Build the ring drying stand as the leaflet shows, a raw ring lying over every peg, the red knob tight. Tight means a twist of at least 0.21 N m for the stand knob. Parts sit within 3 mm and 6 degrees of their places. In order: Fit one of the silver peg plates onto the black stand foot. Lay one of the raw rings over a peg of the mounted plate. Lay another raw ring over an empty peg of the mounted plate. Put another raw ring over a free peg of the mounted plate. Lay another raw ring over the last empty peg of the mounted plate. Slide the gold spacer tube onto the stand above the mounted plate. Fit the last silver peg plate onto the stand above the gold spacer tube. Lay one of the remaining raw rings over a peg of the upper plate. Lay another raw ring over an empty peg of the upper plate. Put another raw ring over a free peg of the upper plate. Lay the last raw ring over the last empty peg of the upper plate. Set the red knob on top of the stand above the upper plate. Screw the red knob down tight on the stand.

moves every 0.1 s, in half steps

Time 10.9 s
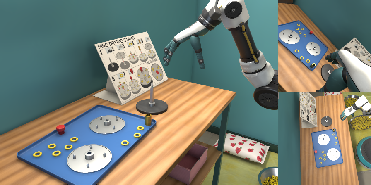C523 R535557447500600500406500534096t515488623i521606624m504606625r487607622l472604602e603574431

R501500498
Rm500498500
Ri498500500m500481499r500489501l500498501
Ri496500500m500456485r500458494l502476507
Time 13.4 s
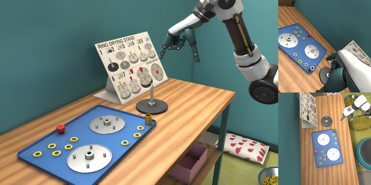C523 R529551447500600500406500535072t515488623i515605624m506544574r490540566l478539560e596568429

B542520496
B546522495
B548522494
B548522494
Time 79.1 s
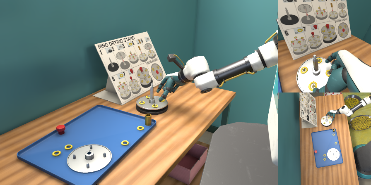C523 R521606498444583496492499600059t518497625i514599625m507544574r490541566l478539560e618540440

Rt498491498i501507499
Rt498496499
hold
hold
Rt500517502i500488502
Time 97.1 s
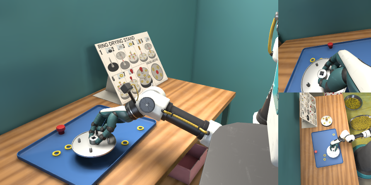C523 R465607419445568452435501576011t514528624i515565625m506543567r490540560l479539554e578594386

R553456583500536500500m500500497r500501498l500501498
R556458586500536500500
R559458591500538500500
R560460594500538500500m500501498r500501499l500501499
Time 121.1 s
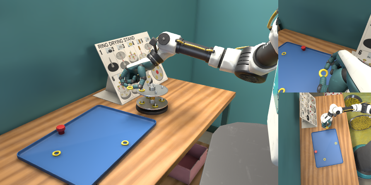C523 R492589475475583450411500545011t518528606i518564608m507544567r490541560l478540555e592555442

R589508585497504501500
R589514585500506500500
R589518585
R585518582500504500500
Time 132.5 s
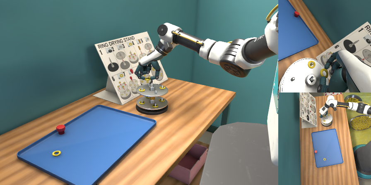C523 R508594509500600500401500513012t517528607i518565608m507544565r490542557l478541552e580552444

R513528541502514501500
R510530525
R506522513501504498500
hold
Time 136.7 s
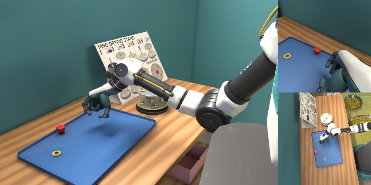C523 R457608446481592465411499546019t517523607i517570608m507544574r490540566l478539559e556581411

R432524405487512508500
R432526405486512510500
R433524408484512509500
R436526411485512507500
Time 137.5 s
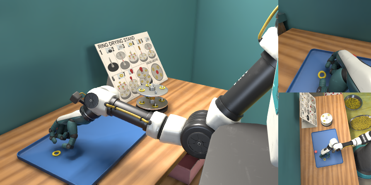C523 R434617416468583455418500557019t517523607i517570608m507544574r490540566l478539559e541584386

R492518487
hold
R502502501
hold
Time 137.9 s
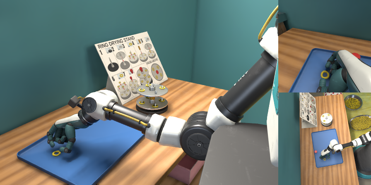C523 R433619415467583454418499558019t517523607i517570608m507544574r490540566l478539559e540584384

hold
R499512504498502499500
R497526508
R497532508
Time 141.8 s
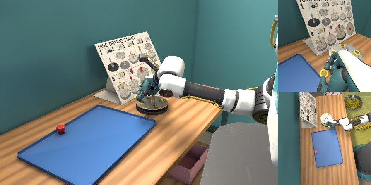C523 R499599476444583504507500600010t518528607i518563608m507544567r490541560l479541554e599578419

R579480569500538500500
R567486556500534500500
R552494544500526500500
R539506533500518500500
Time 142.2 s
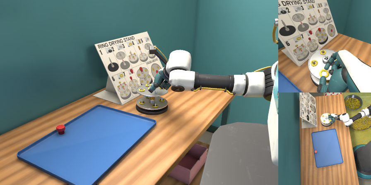C523 R511596487446583516528500596010t518528607i518563608m507544567r490541560l479541555e607567428

R531516526500514500500
R521518518500510500500
R512512508
hold
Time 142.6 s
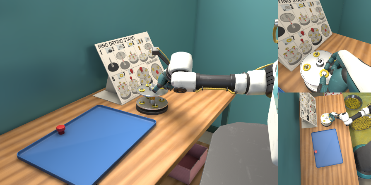C523 R515598491447583519535500594010t518528607i518563608m507544567r490541560l479541555e608566429

hold
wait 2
R508510503
R509520503
R509526503
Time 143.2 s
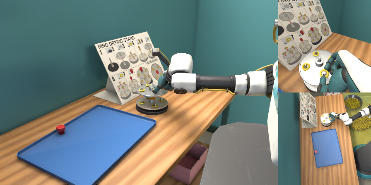C523 R516600491448583519535500594010t518528607i518563608m507544567r490541560l479541555e609566428

R506522502
R504514501
hold
hold
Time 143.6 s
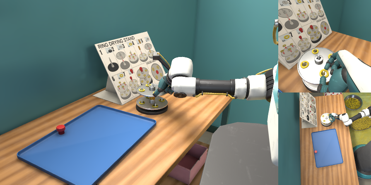C523 R516603491448583519535500594010t518528607i518563608m507544567r490541560l479541555e608568426

R504502501
hold
Rt500501499i500498499
Rt501500500i500499500
Rt500498500i500502500
Rt499495501i499505500
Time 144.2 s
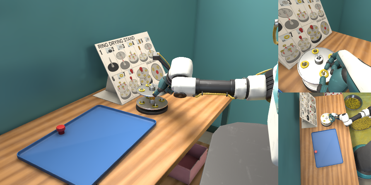C523 R516603491448583519535500594012t518527607i518564608m507544567r490541560l479541555e608569426

Rt498494500i499508499m500500502r500500502l500499501
Rt499497500i499506500m500500504r500499503l500500502
Ri500503499m500500505r500498503l500500502
Rm500500504r500499503l500500502
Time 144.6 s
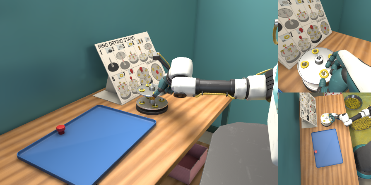C523 R516603491448583519535500594019t517523607i517570608m507544572r490540563l479540556e608569426

R500492500m499500503
R491476495r500500502l500500502
R471468485r500500502
R444474472m500500501l500500501
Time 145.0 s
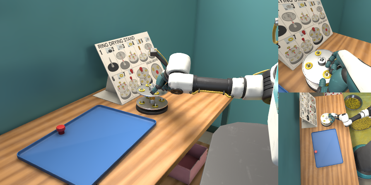C523 R512598489448583520535500594019t517523607i517570607m506544574r490540565l478540558e606569426

R423486460l500499501
R411494453
R416498457
R426500463
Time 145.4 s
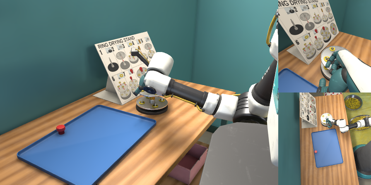C523 R495596481448583519535500594019t517523607i517570607m506544574r490540566l478539559e583584414

R442500471l501500500
R459502479500500500500
R473502486
hold
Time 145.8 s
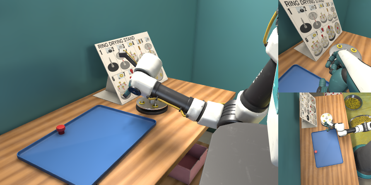C523 R487596477448583519535500594019t517523607i517570607m506544574r490540566l479539559e570587406

hold
hold
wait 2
Rt500500501i499501503
Rt501495508i498508511
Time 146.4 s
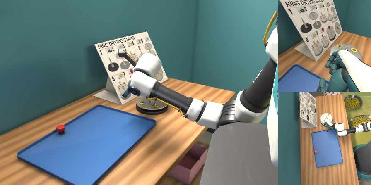C523 R487596477448583519535500594019t517523607i517571608m506544574r490540566l479539559e569587406

Rt502482516i498521517
Rt499472516i499528514
Rt500471509i500523506
Rt498480501i501511500
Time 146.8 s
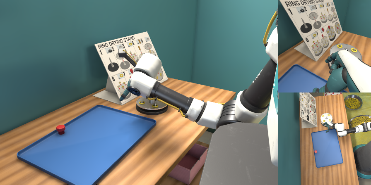C523 R487596477448583519535500594060t517497625i515600625m506544574r490540566l479539559e569587406

Rt498491498i501506498
hold
Ri500503499
hold
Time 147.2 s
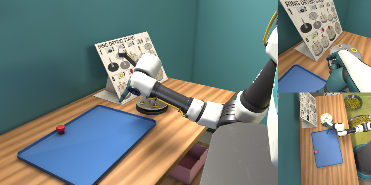C523 R487596477448583519535500594072t515488623i515606623m506544574r490540566l479539559e569587406

hold
R494502498499494497500t500514501i500484502
R487500493498486495500t500517502i500488502
R474500489499478491500t500515501i500486501
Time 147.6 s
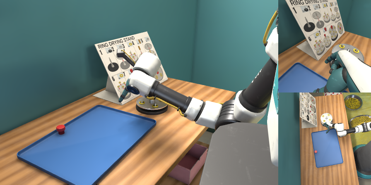C523 R485596476449584516529500596052t515501625i515593626m506544574r490540566l479539559e568587406

R467504486500472489500t500512500i500489500
R460506481499468485500t500511500i500489500
R458506481499466485500t500512500i500489500
R449508475500464483500t500501500i500499500
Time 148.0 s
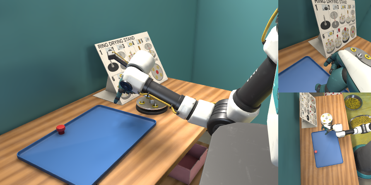C523 R477597472455589505509499600033t515514625i515580626m506544574r490540566l479539559e562586405

R444510473502464484500t500505499i500496499m500500498r500501499l500500499
R438510471501464485500t500502500i500496500m501500500r500501500l500499500
R440510472499466485500m500500501
R440510472499466485500t500501500i500498500m500500501r500500501l500500501
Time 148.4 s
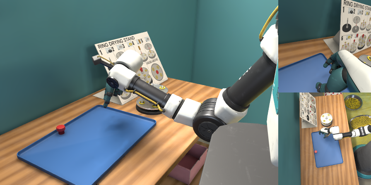C523 R465599466465594496485499599029t515516625i515577626m506544574r490541566l479539559e552584402

R438510471502464484500t500506499i500494499m500500498r500500499l500501499
R441510470503464486500t500502500i500497500m500500499r500499500l500501500
R441510470507464487500t500506499i500493499m500500498r500500498l500500498
R442510471508466488500t500498500i500503500m500500501r500500501l500499501
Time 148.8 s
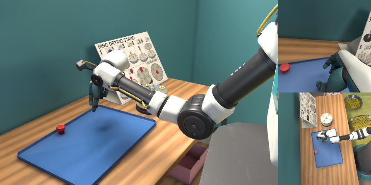C523 R453601460477597491462499592022t515521624i515571625m506544573r490540565l479539558e541579400

R442510471509464486500
R443510469509464486500
R444510472508466488500m500500501
R447510470510466489500
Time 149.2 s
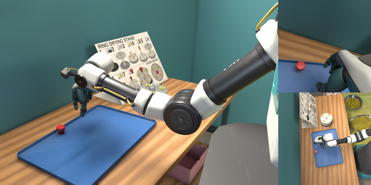C523 R442603454488599493441499581027t515518624i515576625m506544574r490540566l478539560e531574397

R448508473510466489500
R458510476508466488500
R464510481508468488500
R470512483508474490500
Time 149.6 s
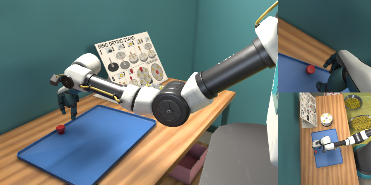C523 R433605450497600497424500566027t515518624i515576625m506544574r490540566l478539560e524567396

R471514481506480494500
R473518480503486497500
R481522482503490499500
R491516490
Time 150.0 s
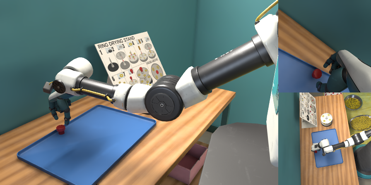C523 R428608447500600500419501558027t515518624i515576625m506544574r490540566l478539560e519563394

hold
hold
hold
R504500501500500500500
R502504501
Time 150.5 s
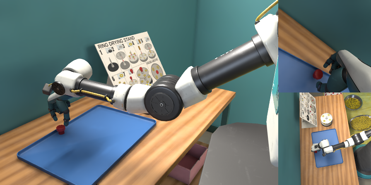C523 R428609446500600500419500558027t515518624i515576625m506544574r490540566l478539560e519562394

R499516504
R496532505
R498538506
R503534503
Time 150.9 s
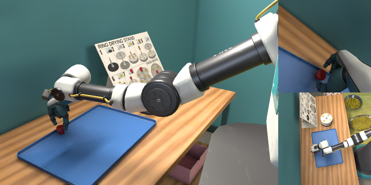C523 R426614447501600500419501558027t515518624i515576625m506544574r490540566l478539560e517560395

R506520502
R506510500
hold
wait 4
R507500498
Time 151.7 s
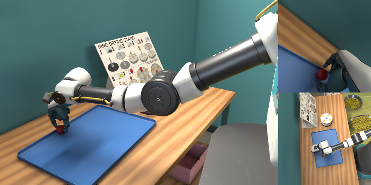C523 R426616447500600500419500558027t515518624i515576625m506544574r490540566l478539560e517559395

hold
hold
hold
R504498501t500505500i500496500
hold
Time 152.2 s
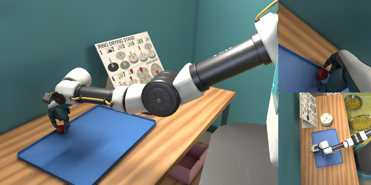C523 R427616447500600500419500558026t515519624i515575625m506544574r490540566l478539560e517560395

hold
R506500500t500503500i500497500
Rt500503500i500497500
hold
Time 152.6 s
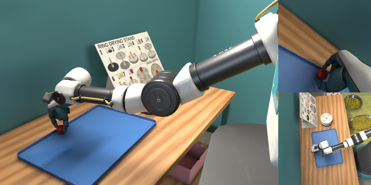C523 R427616447500600500419500558019t515524624i516571625m506544574r490540566l478539560e517560395

Rt500503500i500497500
Rt500503500i500497500
Rt500503500
Rt500501500i500499500
Rt500506499i500494499m500500498r500500498l501501499
Rt501511497i501489497m500500497r500500497l501500497
R506496500t501513497i502487497m500500497
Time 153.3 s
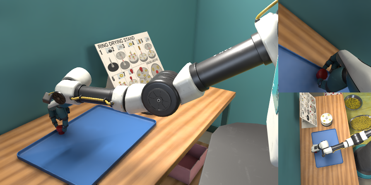C523 R427616447500600500419500558014t515527624i515568625m506544573r490540565l479539559e517560395

R511478504t501514497i502487497m500500497r500500497l501500497
R521458512m500500497r500500497l501500497
R545446529m500500497
R571450545500502500500m500500497r500500497l500500498
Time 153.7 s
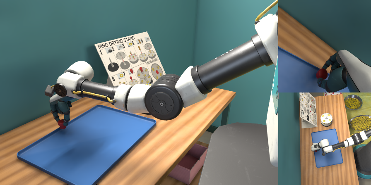C523 R430609449500600500419500558013t516528624i516568625m506544569r491540561l480539555e520563396

R592456558i501486496m500500497r500500497l500500498
R602464564500504500500
R605468568m500500497r500501497l500501498
R605470568498504499500
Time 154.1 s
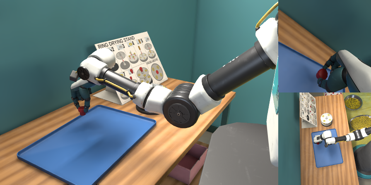C523 R448602460500600501420499560013t515528624i515568625m507544566r491540558l479539553e533572403

R603468569
R602470566498502499500t501513496i502487497m500501498r499501499l500501499
R603470569
R604470567500502500500
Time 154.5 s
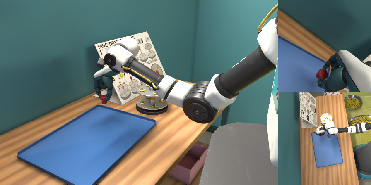C523 R467595473500600500421500561013t516528624i515568625m507545563r490541557l479541551e549575415

R605470568500504500500r500502499l500501499
R604470567
R604470567498504499500
R601470568
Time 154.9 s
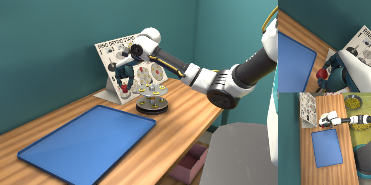C523 R487589485500600500422500562014t516528624i515568625m507545563r490543556l478542550e570570430

R600472566
R599474563499502502500
R590478556
R577488547499504502500
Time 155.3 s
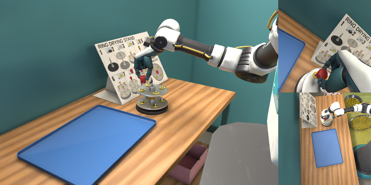C523 R505584497500600500423500564014t516528624i515568625m507545563r490543556l478542550e593554442

R556502535
R537514522
R519514511
R511508504
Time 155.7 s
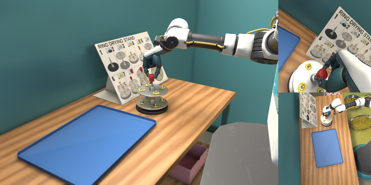C523 R512585502499600500424500565014t516528624i515568625m507545563r490543556l478542550e602544445

hold
hold
hold
R506506500
R506510500
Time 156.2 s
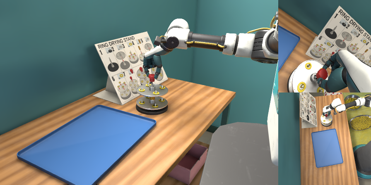C523 R512585502499600500424499565014t516528624i515568625m507545563r490543556l478542550e602543445

R506512500
R506512502
R506512502
R506514500
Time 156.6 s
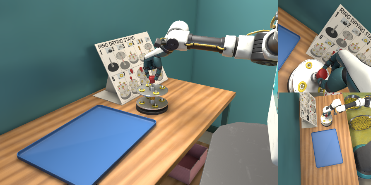C523 R512587502499600500424500565014t516528624i515568625m507545563r490543556l478542550e602545445

R506514500
R506514500
R504514501
R504512501
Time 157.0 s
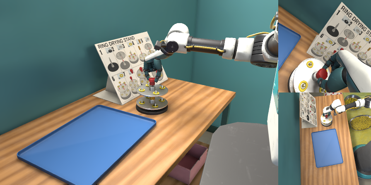C523 R513589502499600500424500565014t516528624i515568625m507545563r490543556l478542550e602547444

R504512499
R506512500
R504502501
R506500502
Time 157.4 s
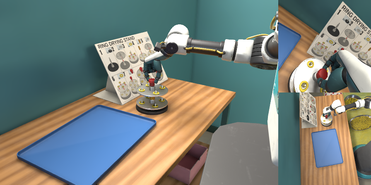C523 R512590502499600500424499564014t516528624i516568625m507545563r490543556l478542550e601548444

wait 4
Rt501510498i501490498
Rt500503499i500497499m500500501r500500501l500500501
Rt500495500i500504500m500500502r500499502l500499502
Rt497496500i502504500m500500503r500499503
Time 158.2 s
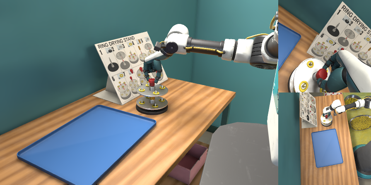C523 R512590502499600500424499565016t516526624i516569625m507545564r490543557l478541551e601547444

Rt491498500i508502500m500500503l501499502
Rt485503500i514497500r500500502
Rt484507500i516493500m500500502l501500502
Rt489509500i510492500r500500501
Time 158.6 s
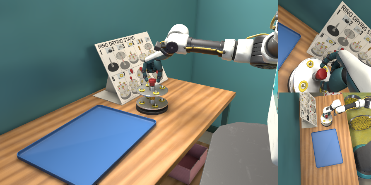C523 R513590502499600500424500565016t502526624i529568625m506545567r490542559l479540553e601547444

Rt498510500i502491499m500500502r500500501
Rt506511499i496490498
Rt509511499i494490498r500500501
Rt509506499i494493498l500500501
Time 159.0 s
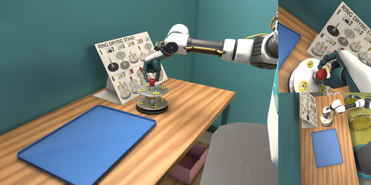C523 R513590502499600500424500565003t500535624i531560625m506545569r490542560l479541554e601547444

Rt509505500
Rt510504499i494494498m500500501
Rt511505499i493495498
Rt513505498i492495497
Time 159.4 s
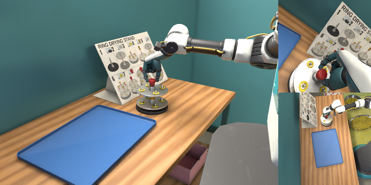C523 R512590502499600500424499564008t503531624i528563626m506545569r490542561l478541555e601547444

Rt513507498i491494497r500499501
Rt513508497i493492497
Rt511509497i494491497
Rt509510497i496490498
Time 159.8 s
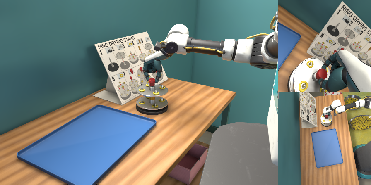C523 R513590502499600500424499565014t513527624i518567625m506545569r490541562l478541555e601547444

Rt505499500i497501500
Rt503496500i498504500
R504502499t501496500i500504500
Rt494497500i505503500
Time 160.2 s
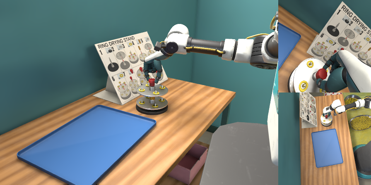C523 R513590502499600500424499565019t518524624i514571625m507545569r490541562l478541555e601547444

Rt487501500i513499500
Rt482506500i517494500
Rt485508500i515492500
Rt493510499i506491499
